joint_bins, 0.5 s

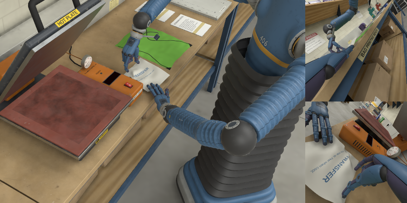R joints 47 69 -64 118 -112 52 -168, 580 -326 878, -11 0 -99, 79 60 -9, 45, tips 15 -1 143, 15 84 142, 6 34 80, -9 32 71. L joints 82 33 -124 110 50 6 16, 507 -74 793, 1 -44 -90, -2 90 -44, 32, tips 62 -120 84, 27 -161 111, 4 -172 117, -18 -163 112. Torso joints 457. Camera 1074 1242 2157, -27 -68 -68, -95 28 11

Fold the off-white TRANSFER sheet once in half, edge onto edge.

127 132 128 130 131 124 123 126 129 123 127 128 136 127 128 128 128 128 128 128 128 128 128 128 128 128 128 36 128 128 128 128 128 128 128 129 128 128 128 129 128
